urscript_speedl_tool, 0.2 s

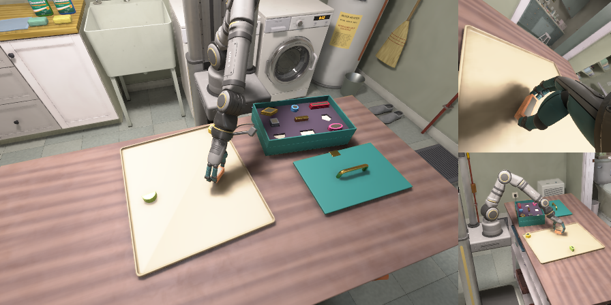R -26 579 410, 0 100 0, -47 0 -89, 45, tips 13 10 105, 20 68 106, 5 68 105. Base. Camera 1478, 1 76 65, 100 -2 0

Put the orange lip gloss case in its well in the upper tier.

speedl(in_tool([0.085, -0.127, -0.115, 0.00, 0.00, 0.41]), a=5)
rq_move(159)
set_thumb([0.000, 0.000, 0.000])
set_index([0.000, 0.000, 0.000])
set_middle([0.000, 0.000, 0.000])
set_base([0.000, 0.000, 0.00])
